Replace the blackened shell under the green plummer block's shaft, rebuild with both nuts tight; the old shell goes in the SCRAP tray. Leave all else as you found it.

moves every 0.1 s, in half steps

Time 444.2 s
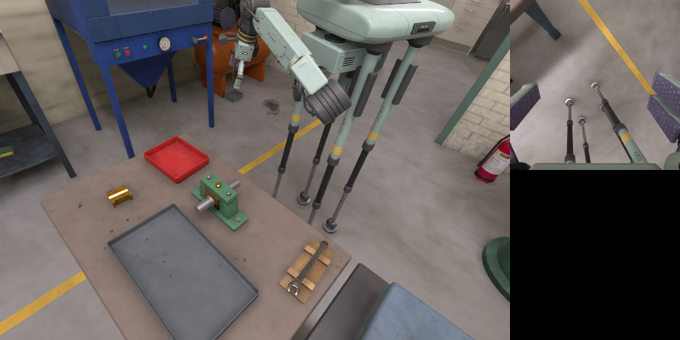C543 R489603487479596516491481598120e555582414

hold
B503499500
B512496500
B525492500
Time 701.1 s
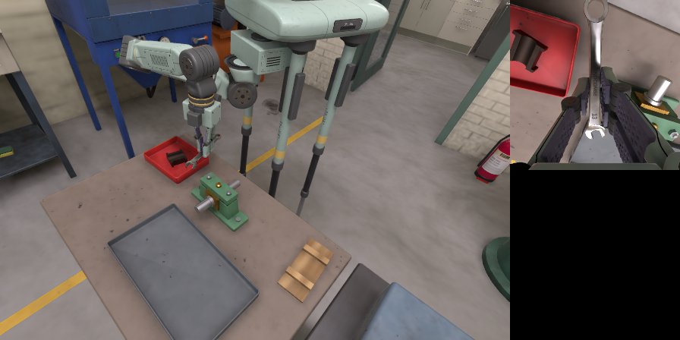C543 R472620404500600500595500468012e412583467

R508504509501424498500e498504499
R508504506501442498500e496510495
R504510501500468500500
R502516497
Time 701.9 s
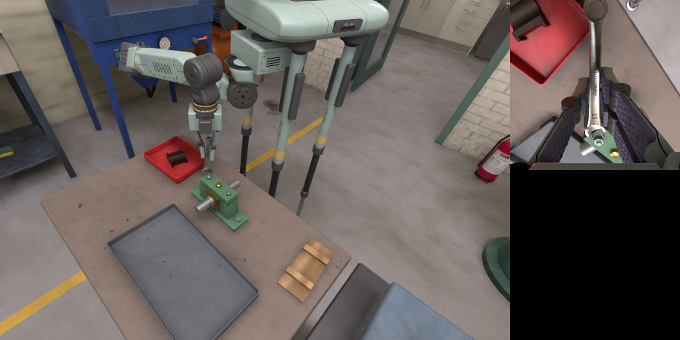C543 R474625404500600500600500510012e411587465

R504500488
R504500488
R503500492
hold
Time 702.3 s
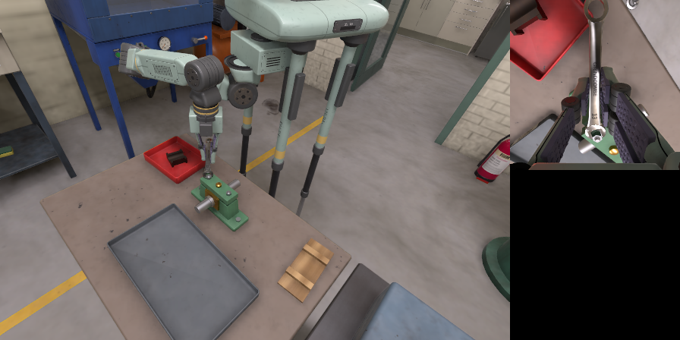C543 R474625402500600500600500510012e412586463

R500498500
hold
R501498498
R503500492
R508500489500504500500
R521500488500524500500
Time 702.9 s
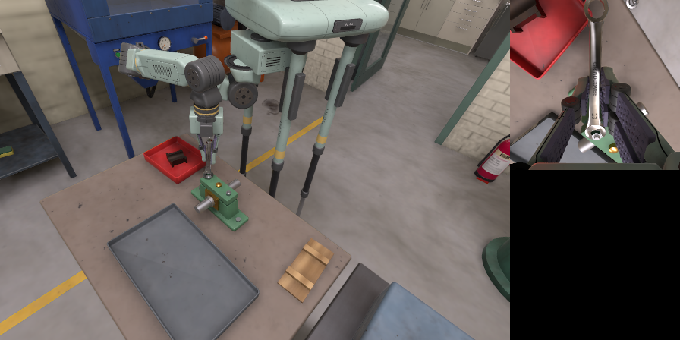C543 R475625401500600500600500509012e412586462

R535500493500548500500
R541498495498560499500
R546498492498566496500
R544498488498566496500e518480476
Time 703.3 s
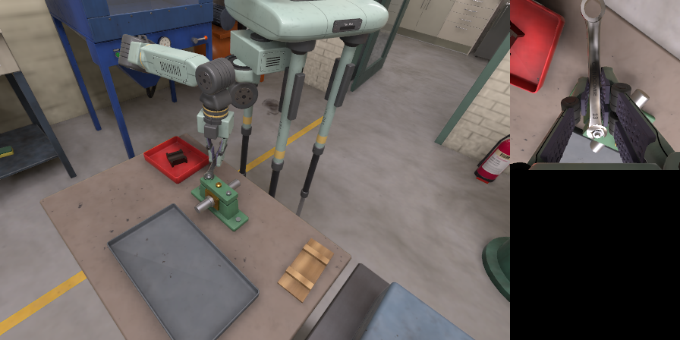C543 R481625400499600501597502474013e416578459

R542498484497562498500e515490469
R537498480497556498500e514494471
R535498479496552495500e511506468
R531498478496548495500e510506473
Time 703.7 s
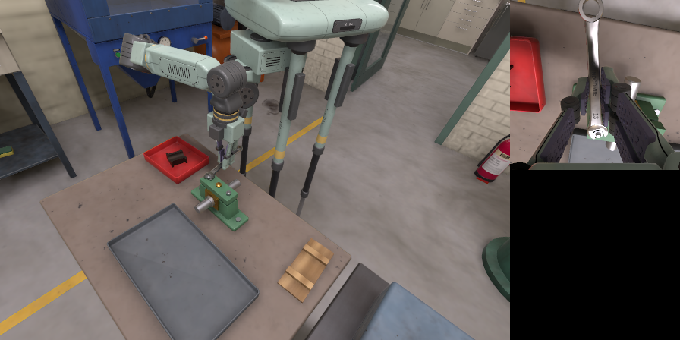C543 R487625397498600502581502441013e419577452

R525498479496540495500
R517498483495526496500
hold
hold
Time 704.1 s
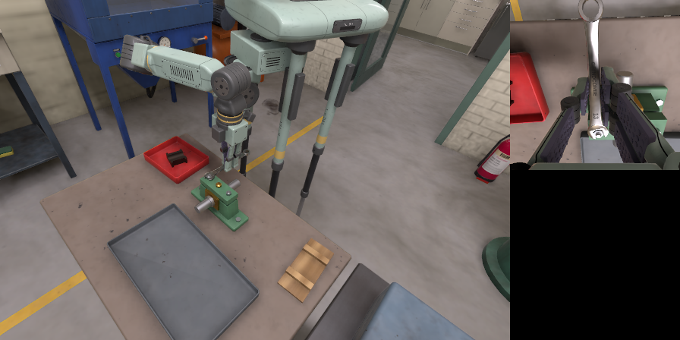C543 R490625396499600502571502429013e420576450

R516498482497526498500e503512480
R522498474497540498500e507512470
R519498477497534498500e508504479
hold
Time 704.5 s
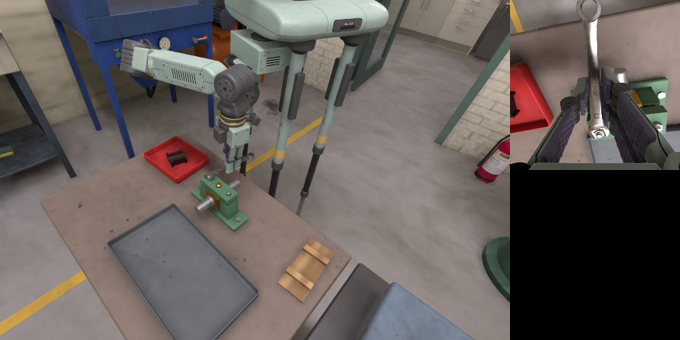C543 R492625394498600502559503419014e421578446

hold
hold
R514498478495524496500
R519498471495538496500
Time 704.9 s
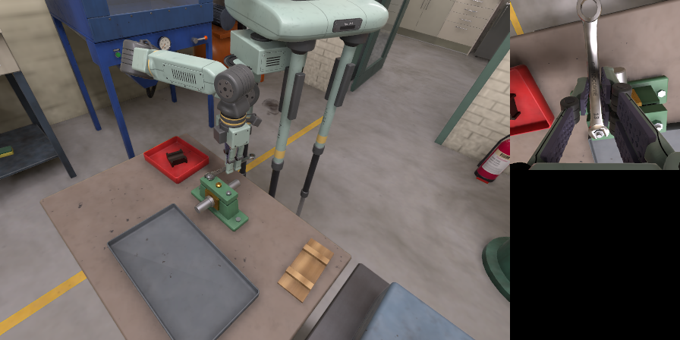C543 R492625393499600502555502417014e422577446

R516498475495534496500
R511498481
hold
hold
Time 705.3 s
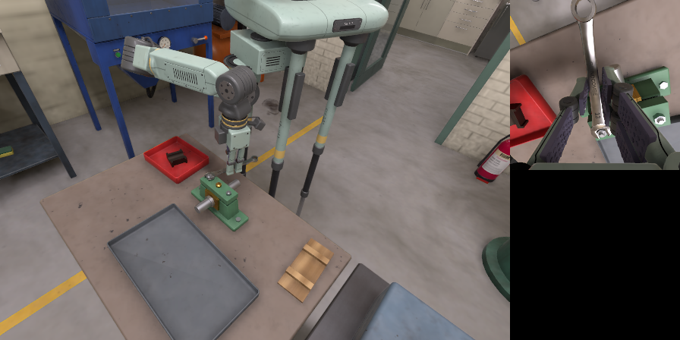C543 R493625392499600503545503411016e423576445

R513498475495514496500e506502489
R515500469494518498500e507508480
R517498467492516497500
hold
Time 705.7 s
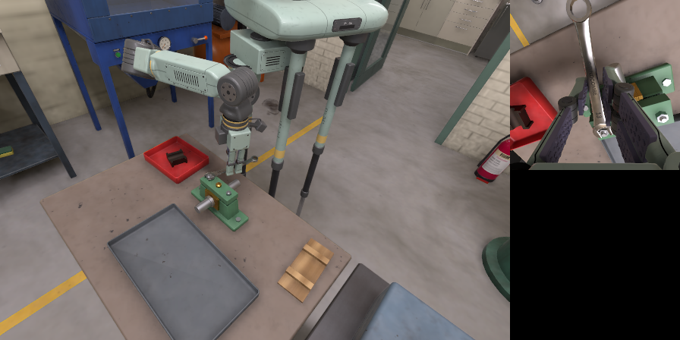C543 R493625392497600504541505409018e424576443

hold
R514498478490498493500
R510498483490490493500
R508498489492484494500
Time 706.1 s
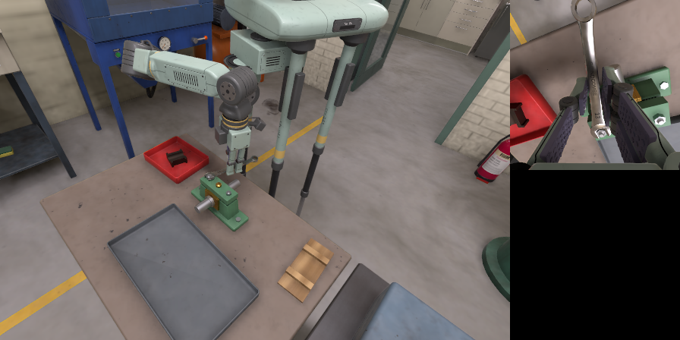C543 R493625392498600503547503412015e423577444

R505498494494482495500
R501498498494482495500
R499498504495484496500
R503498510497490498500
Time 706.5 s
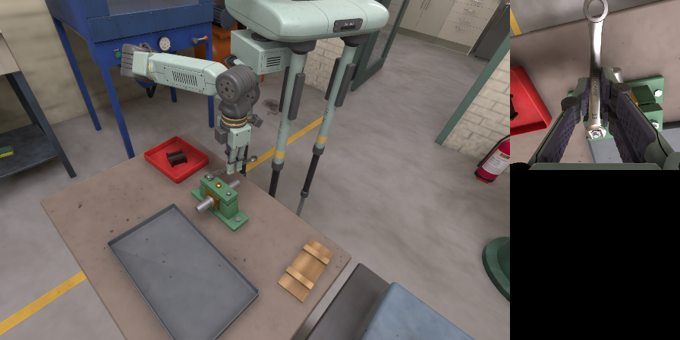C543 R493625393499600501558501419013e421580445

R511500516
R514500518
R514496515
R512482504
